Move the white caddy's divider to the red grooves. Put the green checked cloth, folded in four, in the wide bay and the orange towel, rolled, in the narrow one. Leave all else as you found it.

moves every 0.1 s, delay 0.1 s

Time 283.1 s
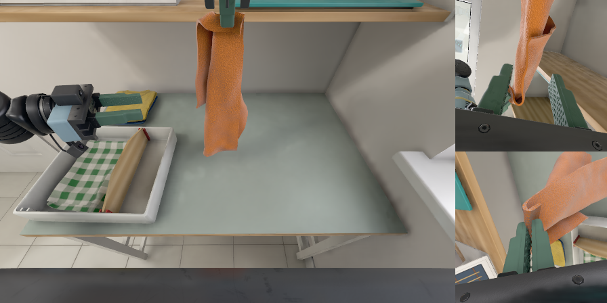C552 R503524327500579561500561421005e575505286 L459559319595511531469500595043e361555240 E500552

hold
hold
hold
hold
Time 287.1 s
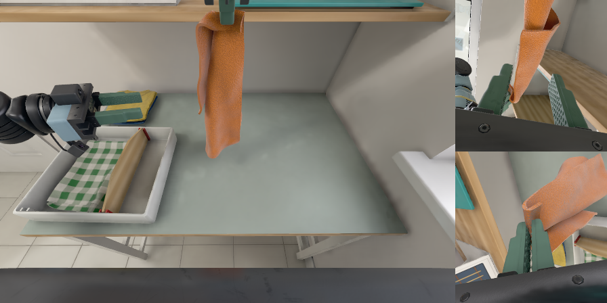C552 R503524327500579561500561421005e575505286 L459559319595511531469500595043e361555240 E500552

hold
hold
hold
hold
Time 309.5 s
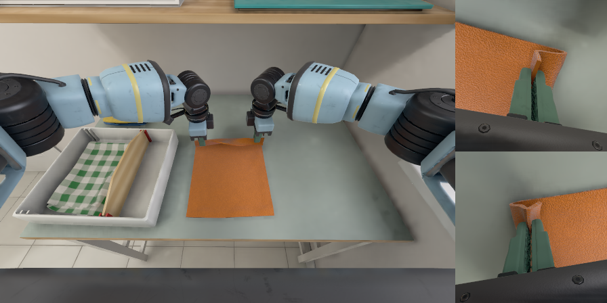C552 R528620349499600504507504400004e584551294 L481621346500600504493496600003e423546296 E500552

R500514509497500500500 L500514509497500500500
R500508505498500500500 L500508505498500500500
L500503502
hold
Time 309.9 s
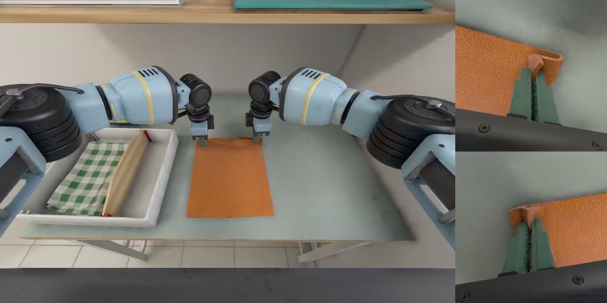C552 R528624352500600500507500400004e578555295 L481625349500600499493501600003e428551296 E500552

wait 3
L500502501
L500501501
R501502500500500500510 L500501500501500500510
R501501498500500500505 L500501499501500500506
R500501496499500500509 L499501497500500500509
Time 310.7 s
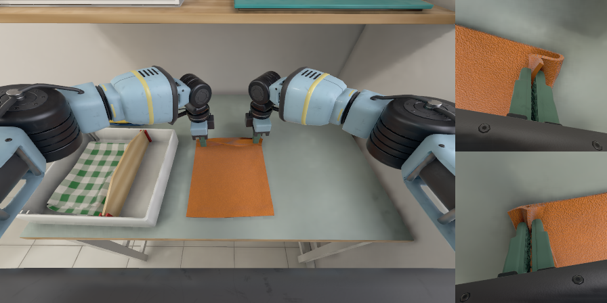C552 R528624352500600501507501400009e579555295 L481625348500600500493500600009e428550296 E500552

R500500496 L499500496
R500500496500500500514 L500499496500500500510
R500500496 L500499496
R500500496 L500500496
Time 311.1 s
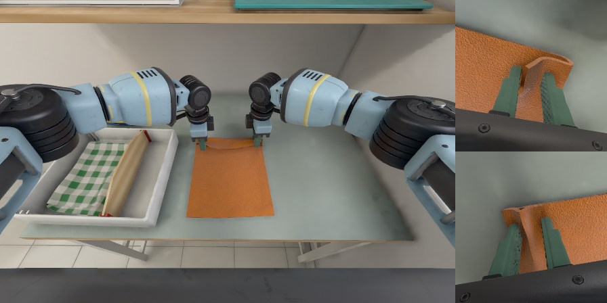C552 R528624350500600500507500400026e580555295 L481625347500600500493500600027e426550296 E500552

L500501497
hold
hold
hold
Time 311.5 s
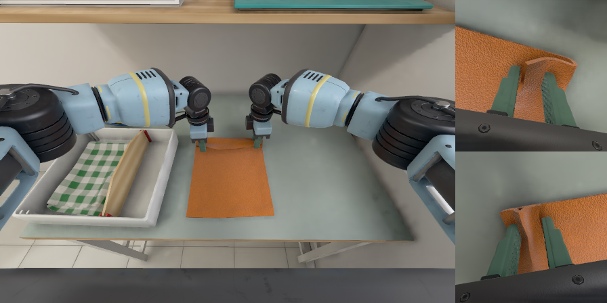C552 R528624349500600500507500400026e581555295 L480625346500600500493500600027e426550296 E500552

R500497490503499500504 L501497491503500500504
R500493481505500500507 L501493482506500501506
R501490478503502500500 L500490482504502500500
R500489483498503500504 L500490489498503500505
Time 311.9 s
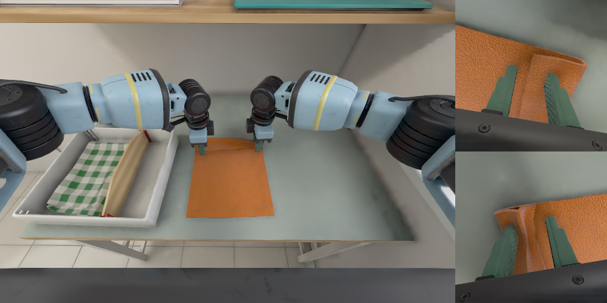C552 R528622344500600505507505400034e586554294 L481623341499600505494495600033e422548295 E500552

R500491501493504500500 L499491508492504500500
R500492519489504500503 L500492525489504500503
R499496522490502500500 L500496526490502499500
R499499518493500500500 L500499519493501499500
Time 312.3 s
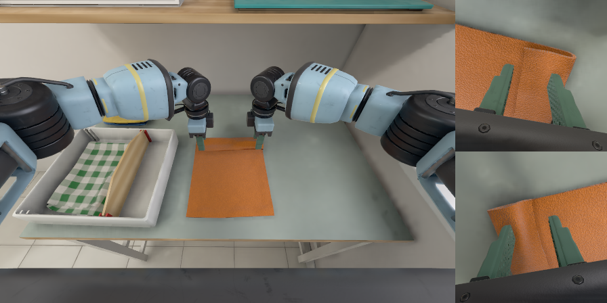C552 R528618347500600492501492400041e580553295 L480619347500600492499508600041e429549296 E500552

R500500515495500500500 L500500515495500500500
R500500515496500500500 L501500515496500500500
R500501516496500499500 L500502516496500501500
R500501514496500499500 L499501514496500501500
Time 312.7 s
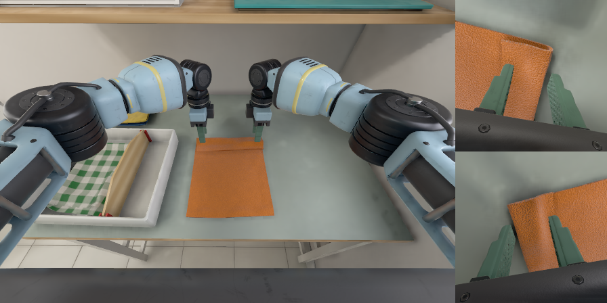C552 R529619353500599486501486401041e570554296 L480619353500599485499515599041e438551297 E500552

L500500508
R500500501500500500500 L500500502
hold
hold
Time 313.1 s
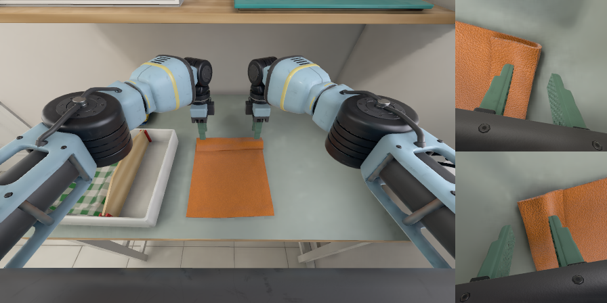C552 R528619356500598483501483402041e559555296 L480619356500598482499518598041e449553296 E500552

hold
hold
L499500500
L498500500
hold
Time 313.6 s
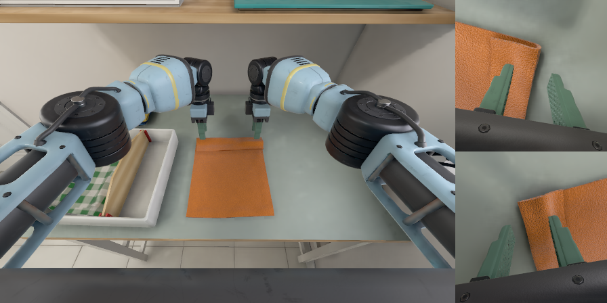C552 R528619356500599483501483401041e560555296 L480619356500598483499517598041e448553296 E500552

hold
hold
R501509498499500500500 L501509497500500499500
R501518497 L502519495499499499500
R500520498 L502520497
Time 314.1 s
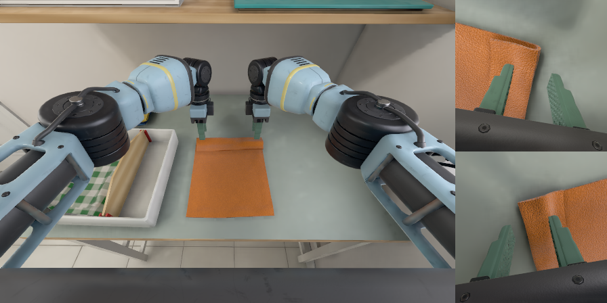C552 R529620356500598482501482402041e559556296 L480621355500599483499517599041e447554296 E500552

R500515499500500500492 L502515499500500500492
R500508498501500500500 L500508499501500500500
R499502497502500500484 L499502497502500500490
R500501496 L499502495502500500500e482494503
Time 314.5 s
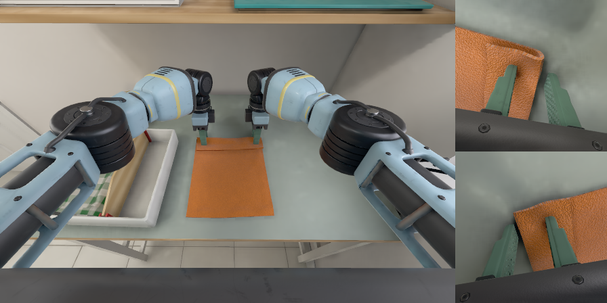C552 R529626355500598483501483402033e559559295 L481627355501599483498517598033e448558296 E500552

R500500497502500500490 L500501496502500500490
R500501496502500500490e516496501 L500500496501500500490
R501501497502500500493 L499500497502500500493
R500501496502500500500 L500501496502500500500
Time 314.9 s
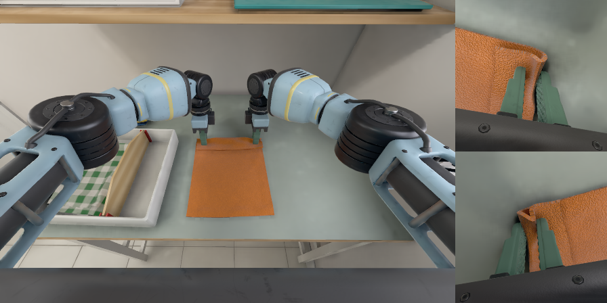C552 R529626353500599486501486401010e568557296 L481627353501599486499514599011e440555297 E500552

R500500495 L500501495502500500495
R500500495501500500500 L500501495502500500495
R500500496502500501500 L499502495
L499502496
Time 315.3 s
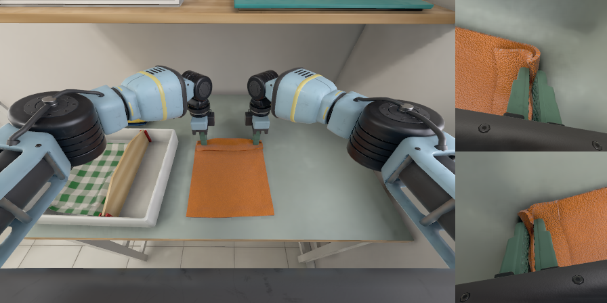C552 R528626351500599488501488401009e571557296 L481626351501599489499511599007e436554297 E500552

R500501499500500500500
hold
hold
R500491498507500500500 L498494496507500502500
